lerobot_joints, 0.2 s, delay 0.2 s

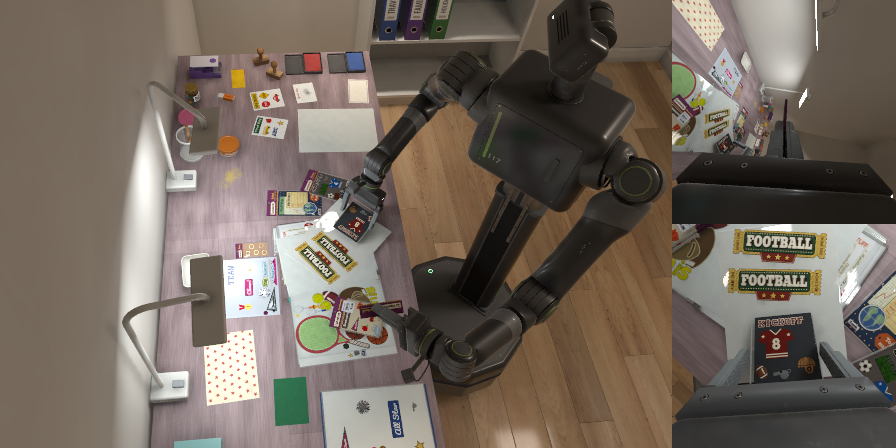R joints -36 25 110 25 -52 -2, 232 -378 54, 36 1 -93, 1 -100 -1, 101. L joints 42 -2 68 78 -84 22, 607 -61 391, -2 -98 -20, 3 -20 98, 2. Torso joints 861. Camera 1161 189 1596, -46 -32 -83, -63 77 5
{"right_j1.pos": -36.4, "right_j2.pos": 25.3, "right_j3.pos": 110.2, "right_j4.pos": 25.3, "right_j5.pos": -51.6, "right_j6.pos": -1.6, "right_grip.pos": 91, "left_j1.pos": 42.0, "left_j2.pos": -1.7, "left_j3.pos": 68.1, "left_j4.pos": 77.9, "left_j5.pos": -84.1, "left_j6.pos": 22.2, "left_grip.pos": 2, "t1.pos": 861.0}

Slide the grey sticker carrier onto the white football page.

{"right_j1.pos": -36.5, "right_j2.pos": 27.6, "right_j3.pos": 114.6, "right_j4.pos": 25.7, "right_j5.pos": -61.9, "right_j6.pos": 1.6, "right_grip.pos": 86, "left_j1.pos": 41.8, "left_j2.pos": -1.7, "left_j3.pos": 68.6, "left_j4.pos": 77.8, "left_j5.pos": -84.2, "left_j6.pos": 22.4, "left_grip.pos": 0, "t1.pos": 861.0}
